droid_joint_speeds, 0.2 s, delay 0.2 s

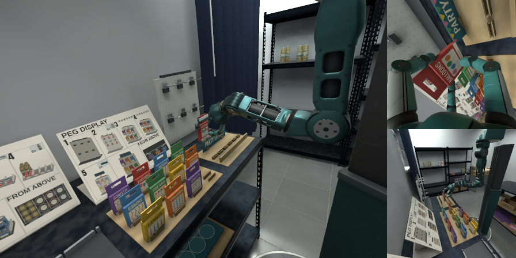R joints -30 -12 117 -45 -50 -94, 464 153 153, 58 35 -73, -76 56 -33, 64, tips 0 -46 152, 24 14 150, -40 23 152. Torso joints 793. Base. Camera -236 462 462, 88 -31 -37, -37 -92 -11

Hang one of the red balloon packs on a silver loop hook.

[0.50, 0.52, -0.67, 0.47, 0.40, -0.46, 0.67, 0.000, 0.000, 0.000, 0.000, 0.000, 0.000, 0.000, 0.000, 0.000, 0.000, 0.000, 0.000, 0.00]
